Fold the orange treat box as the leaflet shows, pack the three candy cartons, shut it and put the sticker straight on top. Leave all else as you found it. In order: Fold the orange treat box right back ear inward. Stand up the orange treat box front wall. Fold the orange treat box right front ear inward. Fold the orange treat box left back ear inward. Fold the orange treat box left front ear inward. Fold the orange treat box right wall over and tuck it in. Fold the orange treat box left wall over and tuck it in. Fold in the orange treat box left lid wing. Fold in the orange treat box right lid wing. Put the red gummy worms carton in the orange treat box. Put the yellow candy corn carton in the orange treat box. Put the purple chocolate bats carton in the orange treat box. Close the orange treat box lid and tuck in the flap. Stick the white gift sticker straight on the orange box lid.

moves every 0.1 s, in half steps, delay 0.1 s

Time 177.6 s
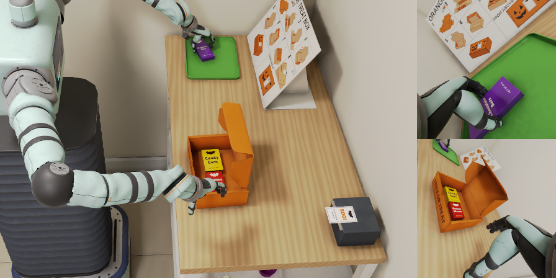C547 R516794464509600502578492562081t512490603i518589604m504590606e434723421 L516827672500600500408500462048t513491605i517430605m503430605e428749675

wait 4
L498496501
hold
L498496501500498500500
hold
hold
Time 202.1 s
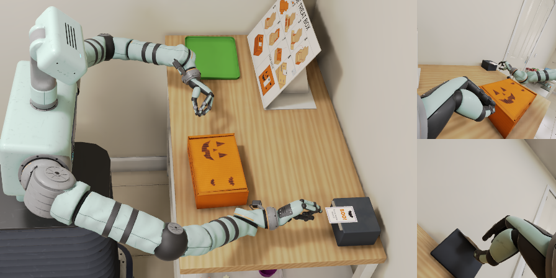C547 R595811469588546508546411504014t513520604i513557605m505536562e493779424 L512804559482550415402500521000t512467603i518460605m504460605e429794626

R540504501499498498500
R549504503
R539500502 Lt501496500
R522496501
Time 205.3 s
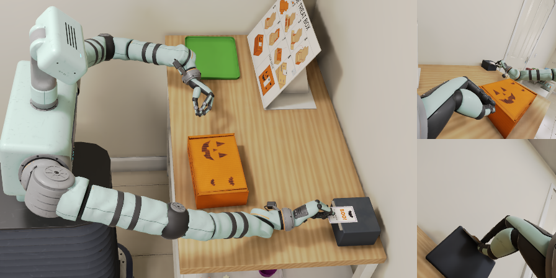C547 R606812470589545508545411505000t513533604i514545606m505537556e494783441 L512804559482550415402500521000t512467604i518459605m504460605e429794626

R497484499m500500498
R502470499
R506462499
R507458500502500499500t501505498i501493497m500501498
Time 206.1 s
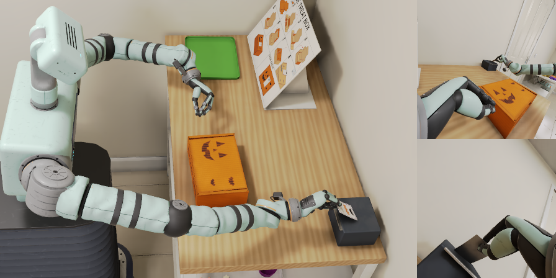C547 R609799471589545509545411504000t513533603i514542605m505538553e496773436 L512804559482550415402500521000t512467604i518459605m504460605e429794626

R487460494
hold
R497496499
hold
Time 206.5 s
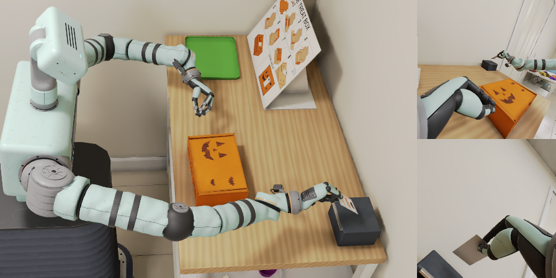C547 R607792470589545509545411504000t513533603i514542605m505538552e496770432 L512804559482550415402500521000t512467604i518459605m504460605e429794626

R489496502 L500496496502502499500
R455494514501500497500 L507492481511510491500
R419492529502500496500 L518490468521518485500
R403490534502500496500e486500447 L521488461524522482500
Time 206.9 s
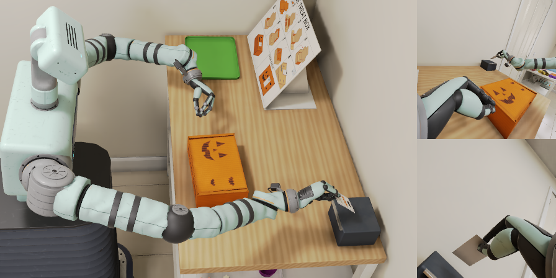C547 R604792472589545509544410504000t513533603i514542605m505538552e496770428 L513804558480553418403502524000t512467604i518459605m504460605e431794625

R403492537502500496500e487504461 L521488461526522481500
R404492539502500496500e488512470 L521488461525522480500
R402494540502500496500e489520479 L522488463525522480500
R402492540504500495500e489524486 L521488461525522480500
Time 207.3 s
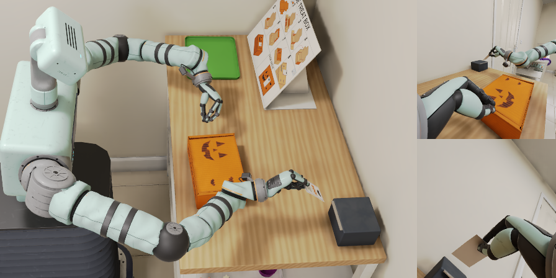C547 R580791481590542509542409502000t513533603i514542605m505538552e492772416 L519802549476572435411510544000t512467604i518459605m504460605e447790620

R403490537504500495500e491528494 L521488461526522481500
R403492537504500495500e493534500 L521488461524522482500
R402494540501500494500t502506498i501494498e493538507 L521488461523522481500
R402494540501500494500e492542514 L518488461525522480500
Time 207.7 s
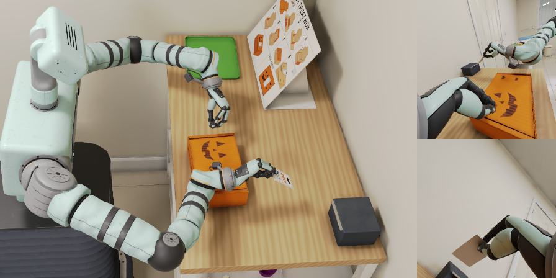C547 R559790490591539510539408500000t513533603i514542605m505538552e490778415 L524801541478586455422512561000t512467604i518459605m504460605e459786613

R402492540504500495500e492546521 L518488461525522480500
R402492540504500495500e492550529 L518490461523522481500
R405492540e492552536 L519490462523522481500
R407500544502500496500e488558545 L521490461525522480500
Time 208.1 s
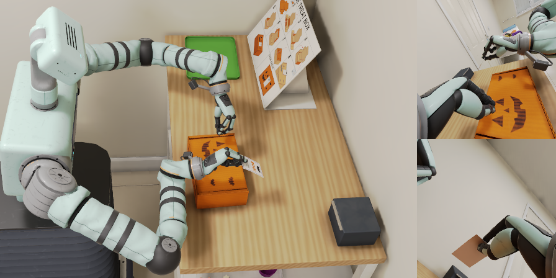C547 R537788498593536511537407499000t513534603i514542605m505538552e488789420 L529800533485596475435509576000t512467604i518459605m504460605e469782605

R414512547504500495500e483560553 L520490460525522480500
R437538551502500496500e481554557 L518490461525522480500
R464560548e483546553 L516490464524520482500
R486542530e488526531 L508492479514512489500
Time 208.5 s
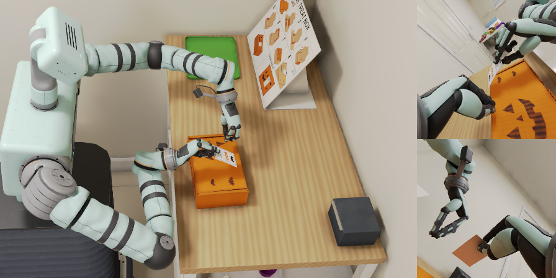C547 R522795509593534511535406497000t513534603i514542605m505538552e484801432 L535798526497600496450502587000t512467604i518459605m504460605e477777595

R496512509e496506509 L503496493
hold
hold
hold
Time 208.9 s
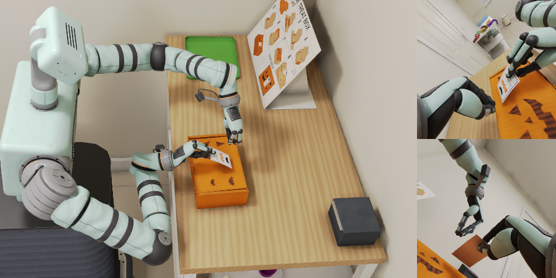C547 R521799512593534511534406497000t513534603i514542605m505538552e483802433 L536798524500600500453500588000t512467604i518459605m504460605e477776594

hold
hold
R499496498
hold
R499498498
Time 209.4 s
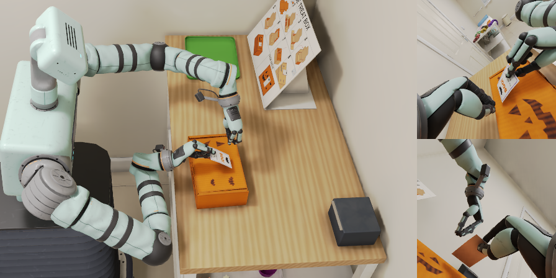C547 R521798511593534511535406497000t513534603i514542605m505538552e483802433 L536798524500600500453500588000t512467604i518459605m504460605e477776594

hold
hold
R505510497504502500500 L499512465502500492500
R511522495507502500500 L499528434502500485500
R508524495 L498534444
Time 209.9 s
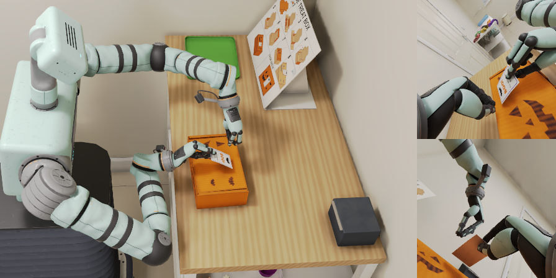C547 R522800511593534511534406495000t513534603i514542605m505538552e482804433 L536800519504600501453501588000t512467604i518459605m504459605e479779590

R502516499 L497534469501500494500
R498506501 L497520488
L496506498
L496514500
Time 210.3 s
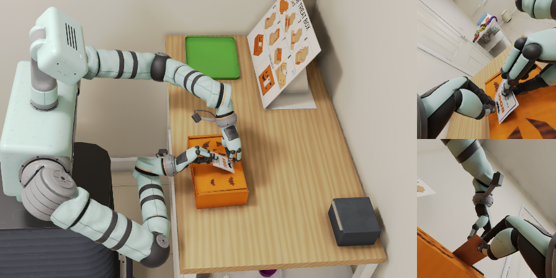C547 R523804511593534511535406494000t513534603i514542605m505538552e482805433 L536806513508600502453502588000t512467604i518459605m504459605e479782588

L497526499
L499524498
L499518498
L498510501t501492497i500503499m500502499
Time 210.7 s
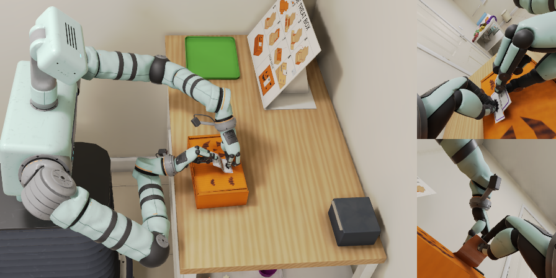C547 R523804511593534511535406494000t513533603i514542605m505538552e482805433 L536811513508600501453503588000t512466604i518459605m504459605e478785587

Lt503480491i499511494m500506497
Lt505471483i498518489m500509494
Li499518489
Rt502506499i501497499 Lt507472484
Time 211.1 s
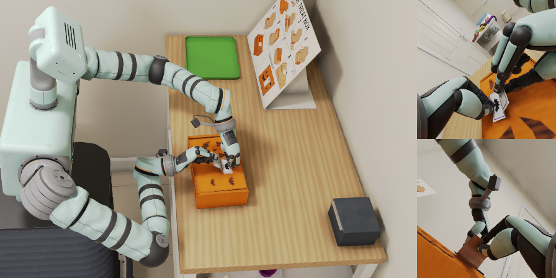C547 R523804511593534511535406494000t513532604i514541605m505538552e482805433 L536811513508600501453503588000t510464603i515461604m504460605e478785587

Rt500502500i500499500
Rt500499500i500501500 Lt506474485i499515491
Rt500498500 Lt506473485m498511494
Rt500497499i500501499
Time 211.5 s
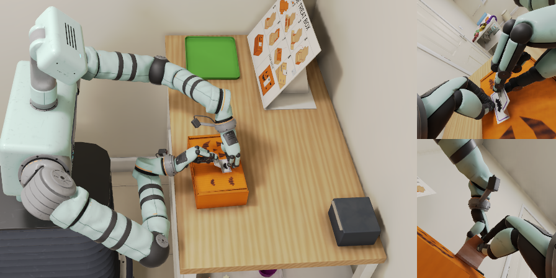C547 R523804511593534511535406494000t513532604i514543605m505538552e482805433 L536812513508600501453503588000t510462602i517463603m507458605e477785587

Rt500498500i499506501 Lt506474486
Rt500494500i498512501m500500502 Lt506478488i499513493m501509495
Rt500492500i498514499m500499505 Lt504486493i500508496m501506497
Rt500491500i499510499m500498506 Lt503494497i501503499m501503499
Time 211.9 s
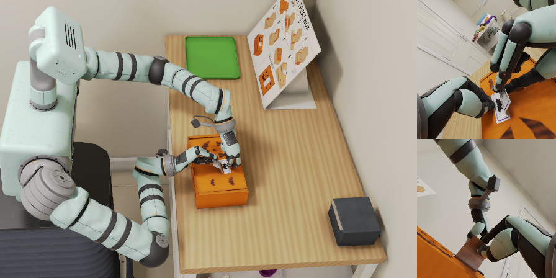C547 R523804511593534511535406494000t513528604i514544606m505538553e482805433 L536812513508600501453503588000t510460602i517463603m502459604e477785587

Rt500493500m500499505 Lt502502500i503498501m501500500
Rt500495501m500501503 Lt503502500i504497502m501500501
Rm500501503
R494498499m500500502 Lt501500500
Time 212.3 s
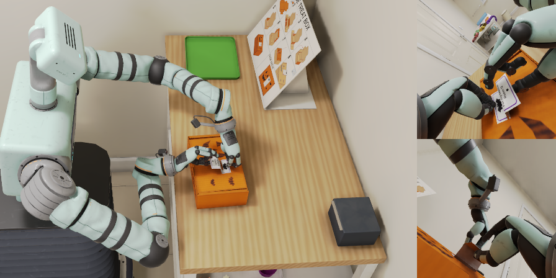C547 R523804511593534511535406494013t513519604i513554605m505536559e482805433 L536812513508600501453503588000t510463602i519462604m503458605e477785587

R482500497t500501500m500500502
R469500496m500500502e493510500 L498504501i501497501
R456496494t500502500e490514499 L497492499
R446492493t501503500e485520498 L493480500t500500499
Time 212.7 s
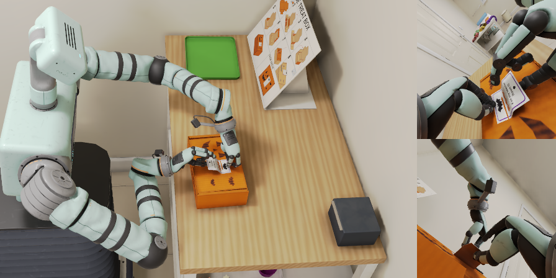C547 R520804510593534511535406494015t512518605i513554605m505537561e481806433 L536812513508600501453503588000t510464602i519462604m503458605e477785587

R438486491t500504500e481522500 L467482497
R435478486t500498500i500505501e483518499 L446494493
R458468470t500492500i500511501 L459508495
R485460453t500486500i500516500 L482514497
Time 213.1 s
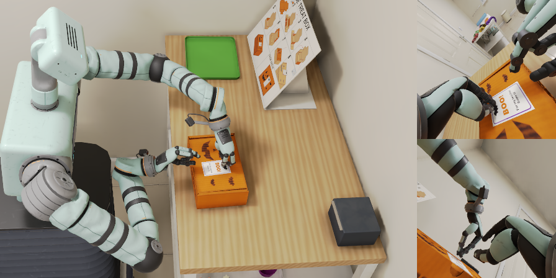C547 R506801507593534512535407494014t513520605i513557605m505537562e477810431 L529810512508600501453503588000t510464602i520459605m503458606e476786591

R497458443t500483500i500518500 L496512498t500499501
R501458441t500481500i500518500 L501502497i500501500
R499458442t500482499i500517499e505470447 L498490501
R498460447t500486498i500513498e504470453 L493480500
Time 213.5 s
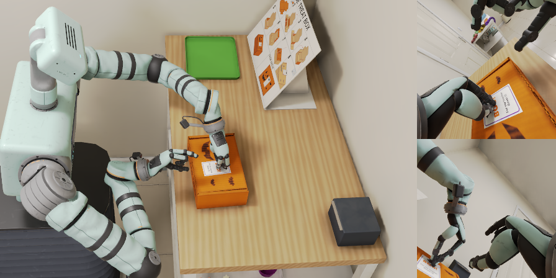C547 R505792495593534512535407494045t512500605i513579606m505537562e477805418 L528811512508600501453502588000t510464603i520459605m503458605e476786591

R497472469e499482472 L469484496i499501500
L449496494
L460508496m500501499
L483516499
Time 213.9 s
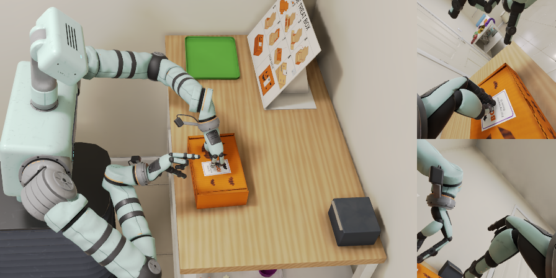C547 R505788489593534512535406494060t512490603i513589604m505537562e477803415 L521810511508600502453503588000t510464603i519459605m503458606e474786593

L494512499
L498498501
L495462515i499501500
L491428531e501462525
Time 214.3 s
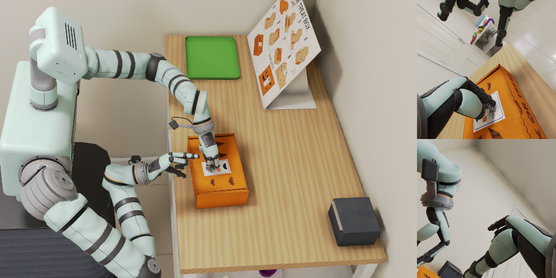C547 R505788489593534511535406494061t512489603i513589604m505537562e477803415 L520811511508600501453502588000t510464603i519459605m502458605e474785595

L484428557i499502499
L477442580i500501500
L474452591t499511503i501490503m500491503
L475454593t498532503i502468504m500470504
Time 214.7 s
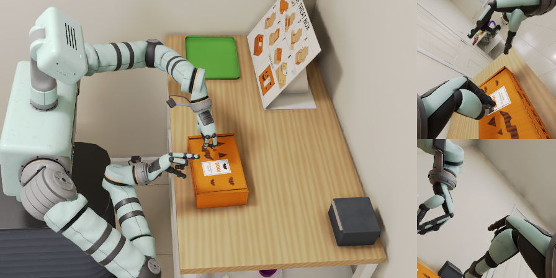C547 R505788489593534511535406494061t512489603i513589604m505537562e477803415 L517797525509600501453503588000t510464603i518460605m502458605e468777608

L477452592t498543500i502459501m499461501
L477456585t501538497i500463497m501463497e449474555
L485472552t503522496i498477495
L493490516m501489497
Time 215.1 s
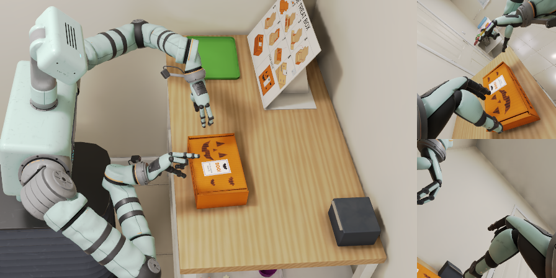C547 R505788490593534511535406494061t512489603i513589604m505537562e477803415 L512788544509600501453503588074t509505604i520420607m502417607e458771619

Lt502503499m501496499
hold
hold
Lt501500500
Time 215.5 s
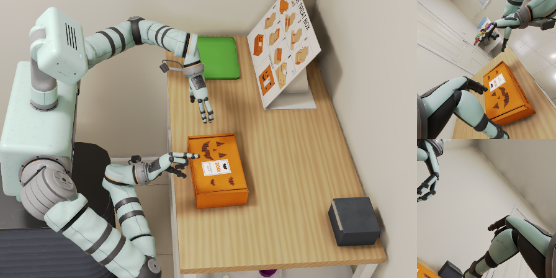C547 R505788490593534511535406494061t512489603i513589604m505537562e477803415 L512787545508600501453503588081t511511603i518415606m503411605e458771619

hold
Li500496499
hold
hold
hold
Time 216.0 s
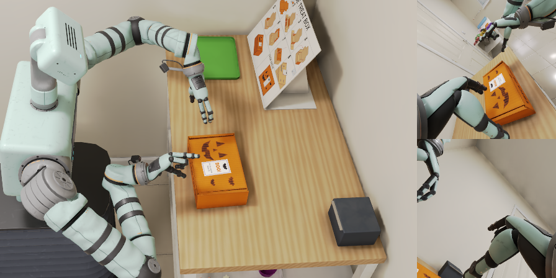C547 R505788490593534511535406494061t512489603i513589604m505537562e477803415 L512787545508600501453502588081t512511603i518412605m503411605e458771619

hold
hold
hold
hold
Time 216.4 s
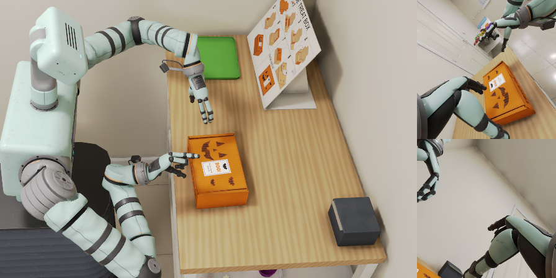C547 R505788490593534511535406494061t512489603i513589604m505537562e477803415 L512787545508600501453502588081t512511603i518411604m503411605e458771619

hold
hold
hold
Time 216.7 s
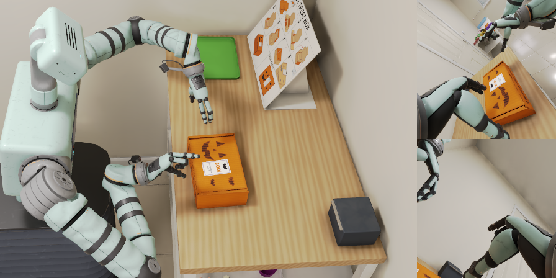C547 R505788490593534511535406494061t512489603i513589604m505537562e477803415 L512787545508600501453502588081t512511603i518411604m503411605e458771619

hold
hold
hold
hold
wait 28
done
